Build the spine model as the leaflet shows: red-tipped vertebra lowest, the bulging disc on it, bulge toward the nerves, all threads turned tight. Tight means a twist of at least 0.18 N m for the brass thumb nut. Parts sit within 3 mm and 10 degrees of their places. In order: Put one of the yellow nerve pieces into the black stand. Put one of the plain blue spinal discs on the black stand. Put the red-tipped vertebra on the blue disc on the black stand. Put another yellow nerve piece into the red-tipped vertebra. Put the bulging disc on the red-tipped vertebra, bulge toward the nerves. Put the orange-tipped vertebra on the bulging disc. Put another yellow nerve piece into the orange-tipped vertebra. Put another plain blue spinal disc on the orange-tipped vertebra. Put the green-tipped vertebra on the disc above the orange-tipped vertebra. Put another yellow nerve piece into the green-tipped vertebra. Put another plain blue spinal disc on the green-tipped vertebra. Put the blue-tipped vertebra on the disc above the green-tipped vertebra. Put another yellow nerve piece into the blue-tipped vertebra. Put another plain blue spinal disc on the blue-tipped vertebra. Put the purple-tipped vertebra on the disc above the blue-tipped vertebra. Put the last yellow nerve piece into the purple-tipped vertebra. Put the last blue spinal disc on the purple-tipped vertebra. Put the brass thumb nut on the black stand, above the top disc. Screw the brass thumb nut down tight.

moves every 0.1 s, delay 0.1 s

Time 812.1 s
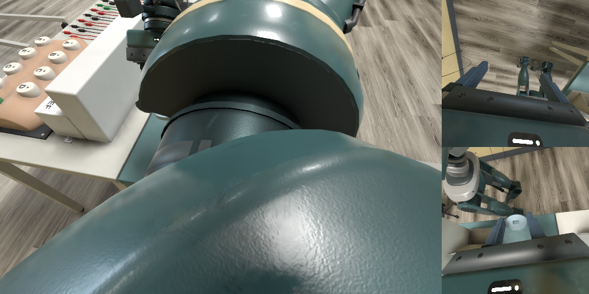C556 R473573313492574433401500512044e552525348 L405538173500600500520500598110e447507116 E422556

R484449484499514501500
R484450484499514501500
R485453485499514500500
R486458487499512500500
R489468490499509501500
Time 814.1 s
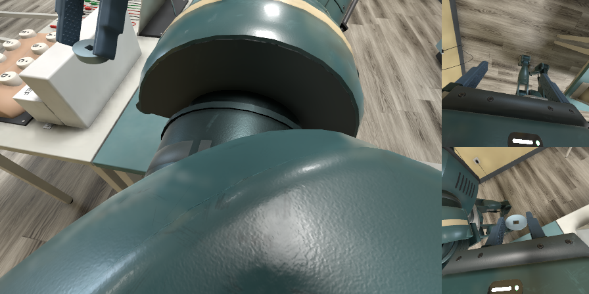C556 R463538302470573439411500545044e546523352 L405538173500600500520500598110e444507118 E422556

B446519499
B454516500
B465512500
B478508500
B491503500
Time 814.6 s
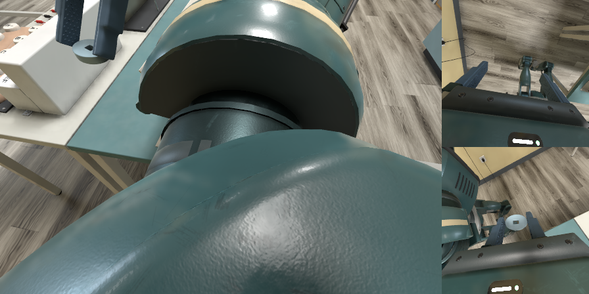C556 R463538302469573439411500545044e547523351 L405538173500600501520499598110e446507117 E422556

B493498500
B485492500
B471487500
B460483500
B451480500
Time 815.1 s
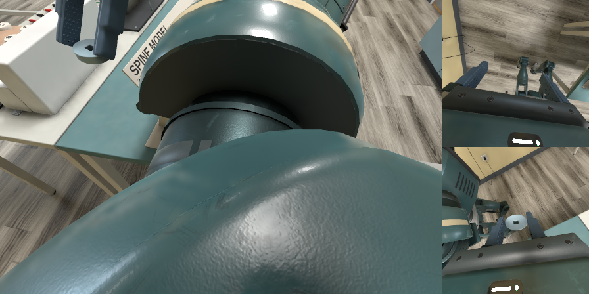C556 R463538302470573439411501545044e547523350 L405539173501600500520500598110e445507116 E422556

B444477500
B439475500
B437474500
B438475500
B442476500
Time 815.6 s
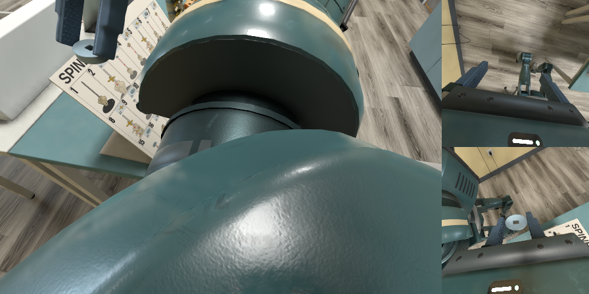C556 R463538302470573439411500545044e545523350 L405538173500600500520500598110e444507115 E422556

B447478500
B454480500
B462484500
B473489500
B485494500
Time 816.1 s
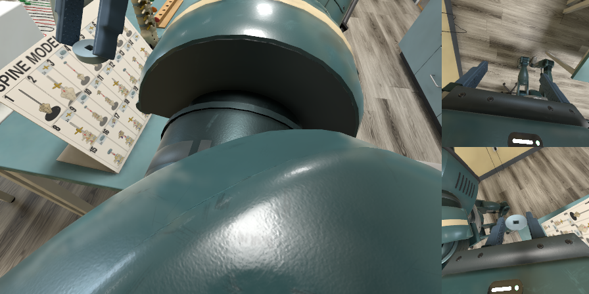C556 R463538302469573439411500545044e547523350 L405538173500600500520500598110e445507116 E422556

B495497500
B499496500
B498492500
B495487501
B492482501
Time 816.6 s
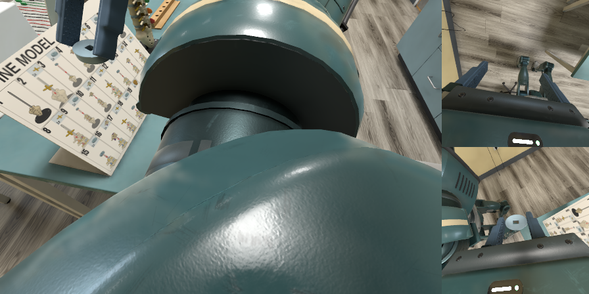C556 R463538302470573439411500545044e549523350 L405539173500600500520499598110e447507116 E422556

B490478500
B488474500
B487470500
B486467500
B485465500
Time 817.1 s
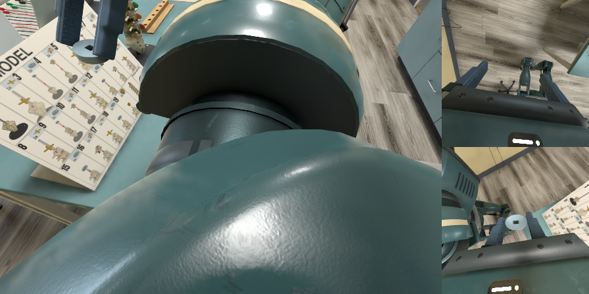C556 R463538302470573439411500545044e549523351 L405539173500600500520499598110e447507116 E422556

B484463501
B484462501
B484461500
B484461500
R500500500 B484461500
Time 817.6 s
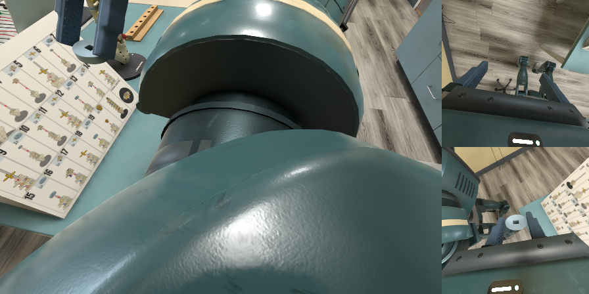C556 R463538302470573439411500545044e548523349 L405538173500600500520500598110e446507114 E422556

B484462501
B485464500
B486466500
B487469500
B488472501
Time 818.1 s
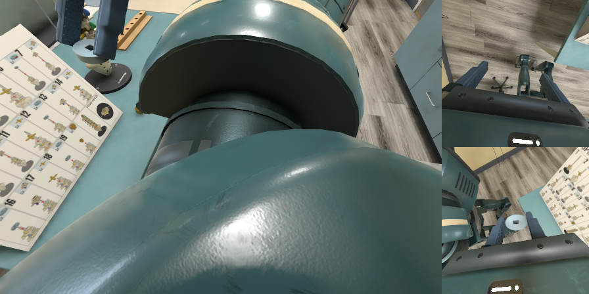C556 R463538302470573439411500545044e548523349 L405538173500600500520500598110e446507115 E422556

B490476500
B492480500
B493484500
B495489500
B497493500
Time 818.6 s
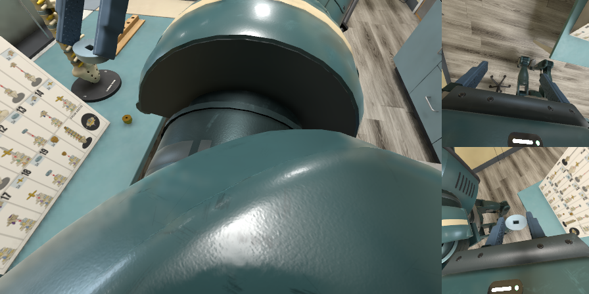C556 R463538302470573439411500545044e548523350 L405538173500600500520500598110e447507115 E422556

hold
B501495500
B504489500
B506480500
B507474501
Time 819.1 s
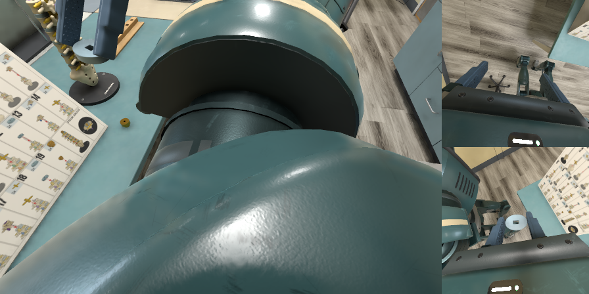C556 R463538302470573439411500545044e549523350 L405539173500600501520499598110e447507116 E422556

B508470501
B509467501
B510465500
B510464500
B510466500
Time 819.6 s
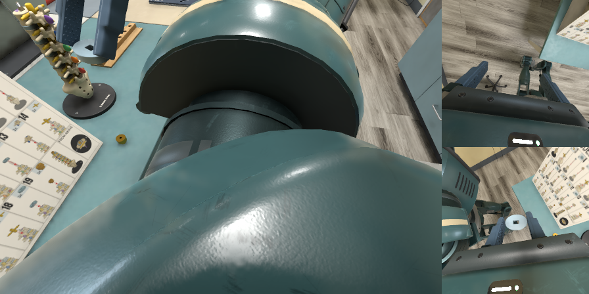C556 R463538302470573439411500545044e549523348 L405538173500600500520500598110e447507114 E422556

B509469500
B507474500
B505479501
B504485501
B503492500
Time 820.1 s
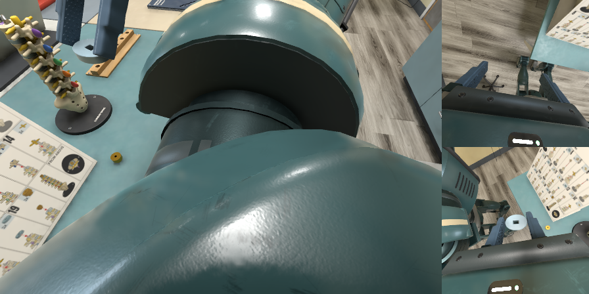C556 R463538302470573439411500545044e549523349 L405538173500600500520500598110e447507115 E422556

hold
hold
hold
hold
hold
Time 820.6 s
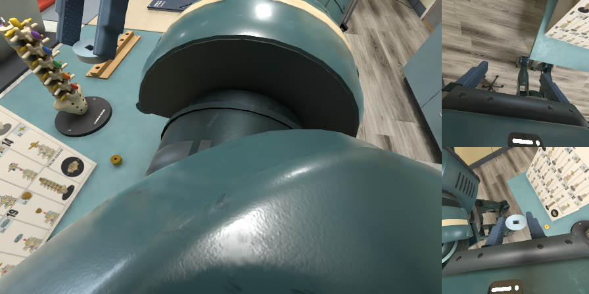C556 R463538302470573439411500545044e549523350 L405538173500600500520500598110e447507116 E422556

E510493
E535474
E569449
E599426
E616414
